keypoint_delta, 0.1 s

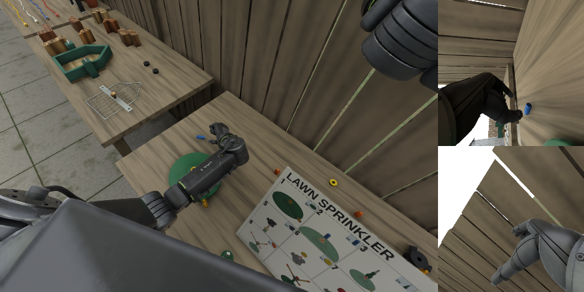R 201 84 403, -46 -1 89, 89 -5 46, 81, tips 13 -10 103, 18 89 104, 3 90 105, -11 90 102, -24 88 86. L -28 627 466, -64 71 30, -24 19 -95, 18, tips 13 -18 105, 12 -61 105, 5 -36 62, -8 -33 55, -18 -33 49. Base. Camera 684, 0 83 56, 100 0 0

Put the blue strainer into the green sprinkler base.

R499500501499500499499500500 L483496538502507463503519473t500501500i500500500m500500500r500500500l500500500 B500500500
